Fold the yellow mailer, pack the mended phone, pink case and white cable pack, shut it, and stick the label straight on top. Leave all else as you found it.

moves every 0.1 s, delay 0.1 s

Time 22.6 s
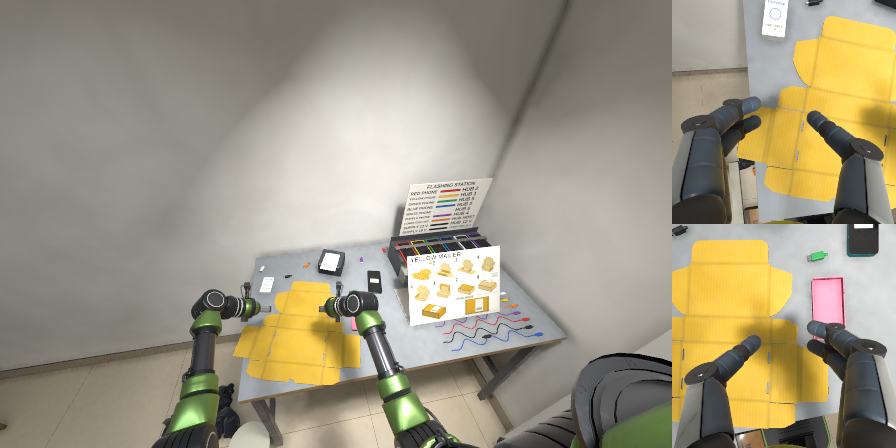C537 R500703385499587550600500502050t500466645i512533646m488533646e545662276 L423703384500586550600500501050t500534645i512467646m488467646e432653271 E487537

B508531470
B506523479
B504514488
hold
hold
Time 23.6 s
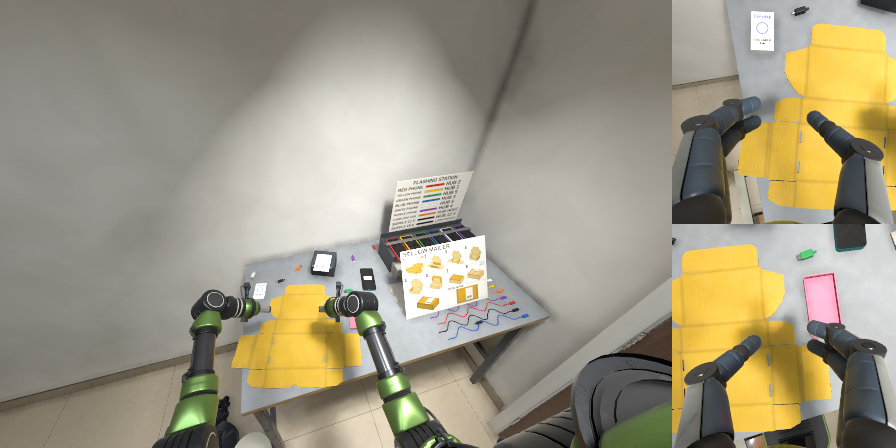C537 R499703385499587550600500502050t500466645i512533646m488533646e543662275 L423703384499586550600500501050t500534645i512467646m488467646e429653272 E487537

hold
hold
R501517500 L502517500
R500535501 L502535502
R499550501 L501550503
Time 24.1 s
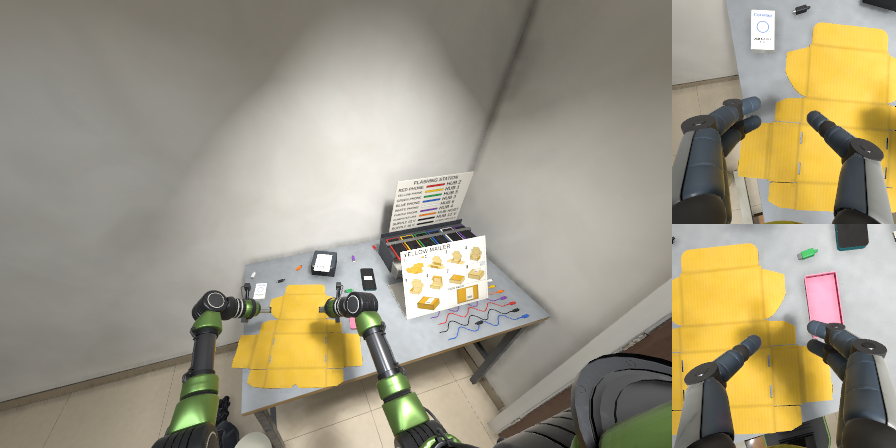C537 R499706386499587550600500502050t500466645i512533646m488533646e542662275 L423706384500586550600500501050t500534645i512467646m488467646e429653272 E487537

R499552502 L501552504
R500549501 L501550503
R500544501 L501543502
R501535500 L501535500
R501526499 L501525499
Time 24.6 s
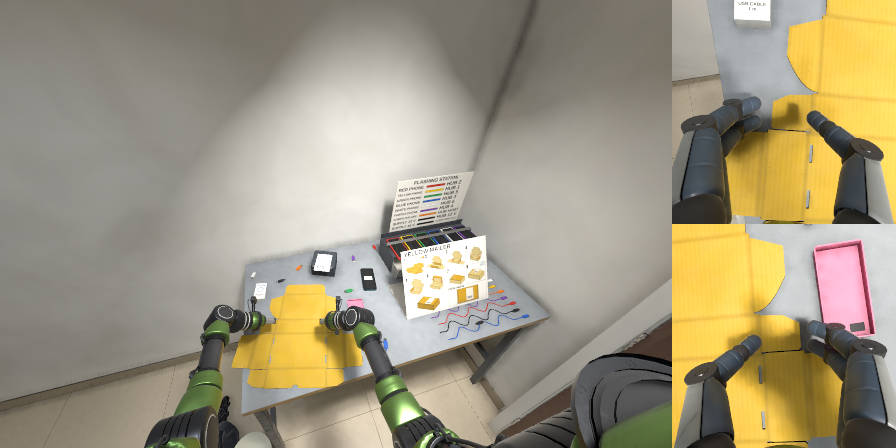C537 R499727386499587550600500502050t500466645i512533646m488533646e542661277 L423727386500586550600500501050t500534645i512467646m488467646e428650278 E487537

R501514499 L501514498
R500506498
hold
hold
hold
hold
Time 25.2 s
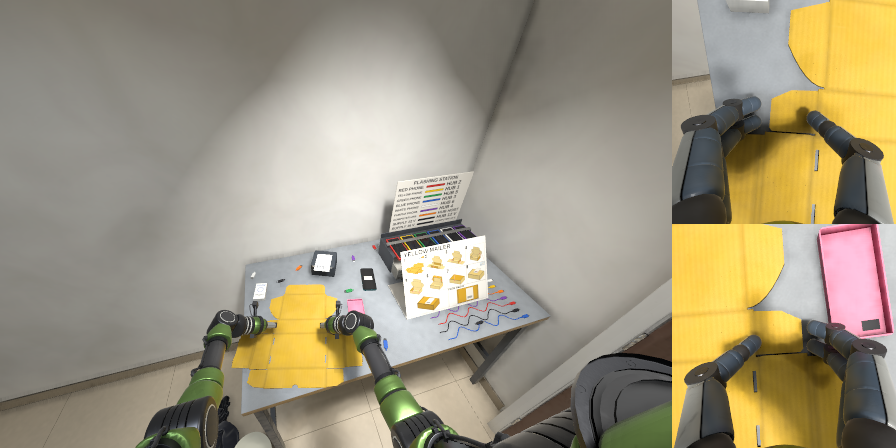C537 R499732386499587550600500502050t500466645i512533646m488533646e541661279 L423732386500586550600500501050t500534645i512467646m488467646e427647281 E487537

hold
hold
hold
L501498498
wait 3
L500499499
hold
R500500499 L500500499
R500503499 L500502499
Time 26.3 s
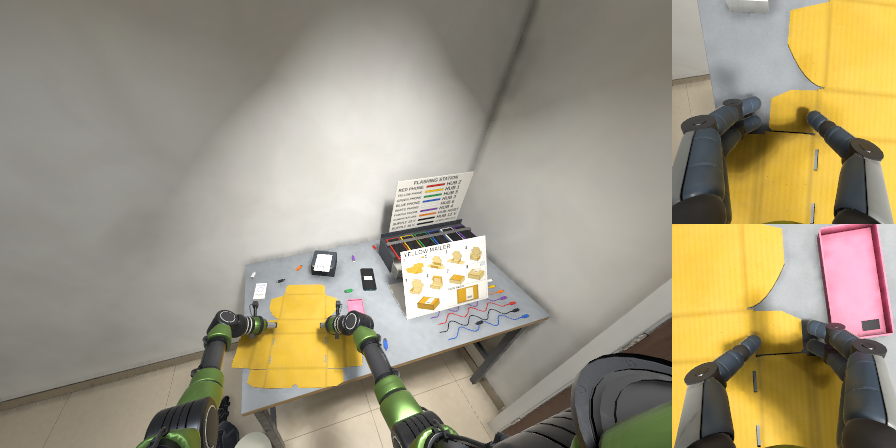C537 R499732387499587550600500502050t500466645i512533646m488533646e541661279 L424732385500586550600500501050t500534645i512467646m488467646e427647281 E487537

R500505499 L500504499
R501506499 L500505499
R501506499 L501506499
R501506499 L501506499
R500499499 L500498499
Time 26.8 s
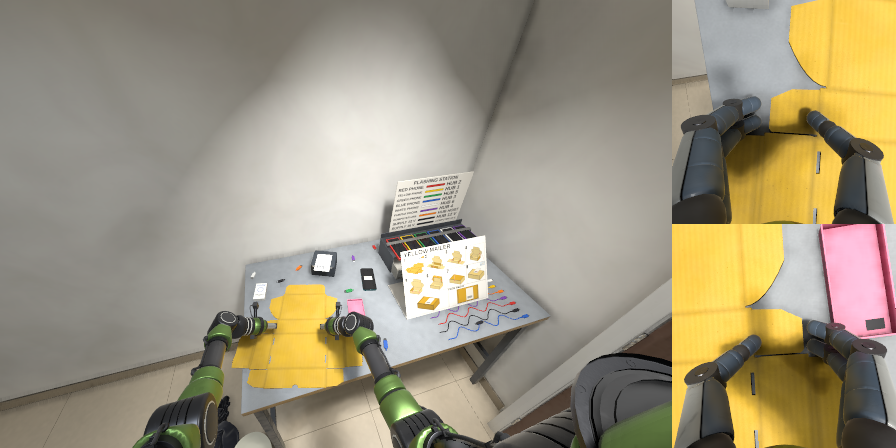C537 R499734387499587550600500502050t500466645i512533646m488533646e541661280 L423734386500586551600500501050t500534645i512467646m488467646e427646283 E487537

Rm500500501 L500496498
L500496499
hold
hold
hold
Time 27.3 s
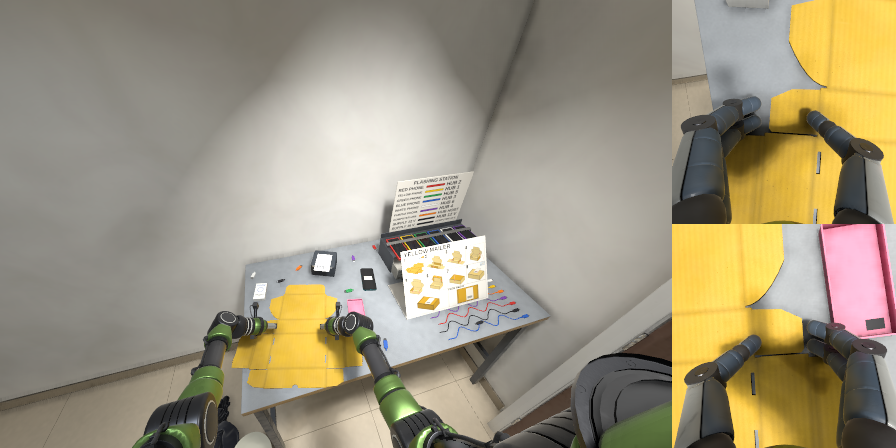C537 R499734386499587550600500502050t500466645i512533646m488533647e541661279 L423734386500586550600500501050t500534645i512467646m488467646e427646283 E487537

R500500496 L505500497499499500500
R499500493501500501500 L509500495
R500500489501499501500 L510500488499498501500
R501500486500498501500 L508499481500497501500
R502500484500496500500 L506499474500496500500
R502500483500495500500 L504499471500495500500
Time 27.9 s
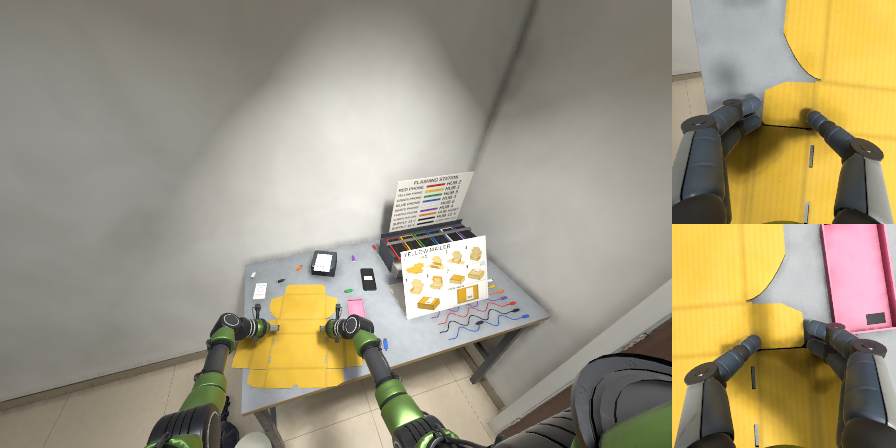C537 R499734383498586550600500503050t500466645i512533646m488533647e542662275 L426734381497587549600501504050t500534645i512467646m488467646e430652274 E487537

R503500483500494500500 L504499469500494500500
R503500483500494501500 L505499468500494500500
R506500484500494501500 L508500468500494500500
R509500484500494500500 L511500469500493500500
R513500484500494500500 L514500469501493500500m500502500
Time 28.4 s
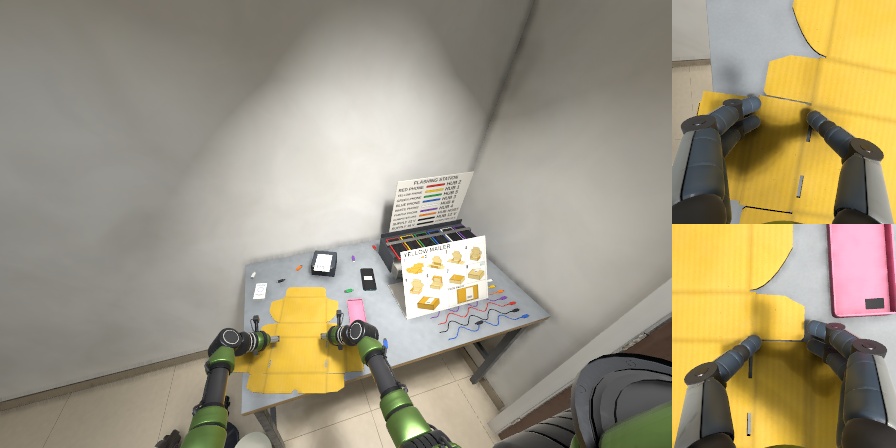C537 R500734378494586550599500511050t500466645i512533646m488533647e544663271 L428734370494587549599501511051t500534645i512467646m488465646e434659261 E487537

R515500485500494500500 L517500470501493500500
R517500487500494501500 L520500471500494500500m500504500
R518500488500494500500 L521500474500494499500
R518500490500495500500 L522500477500495499500m500505500
R517500491500495500500 L521500479500495500500m500506500
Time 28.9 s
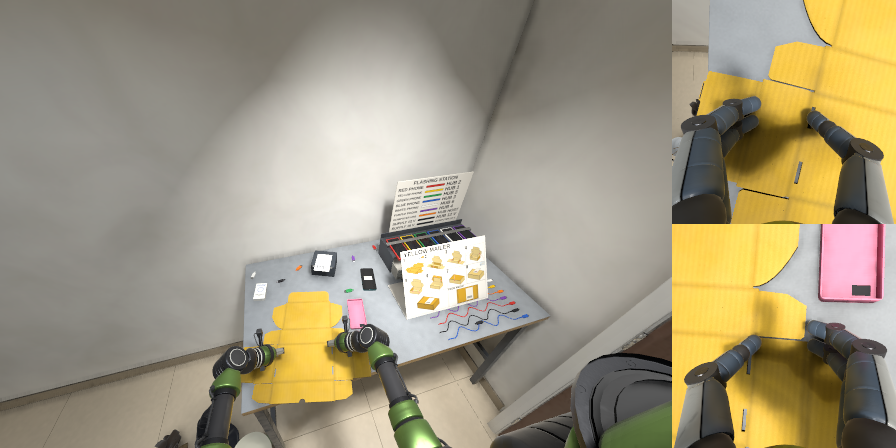C537 R506734372490586550598500520050t500466645i512533646m488533647e547664266 L435734358489587548598501521051t500534645i512467646m488464647e439663245 E487537

R516500492499496500500 L519500482500496500500
R514500493499497500500 L517500484500497500500m500507499
R511500495500498500500 L513500489500498499500m500507499
R508500497 L510500492500498499500m500507499
R504500498500499501500m500498499 Lm500507499
